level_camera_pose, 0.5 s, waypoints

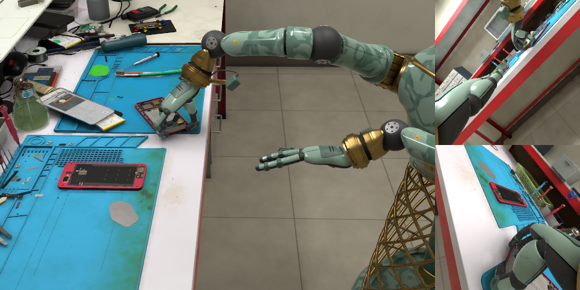R -90 638 1011, 0 100 0, -89 0 -46, 23, tips 13 15 91, 13 65 92, 5 36 63. L 141 658 861, -43 90 0, 90 43 1, 24, tips 47 -87 62, 22 -121 81, 4 -127 89. Camera 1401, -1 55 84, 100 1 0
R478660503500600500411500454023t500500500i500500500m500500500 L535665465457590500590543501024t500500500i500500500m500500500

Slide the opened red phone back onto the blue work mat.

R475660515498600504413500451023i500499499 L535665465457590499590543501024m500497496
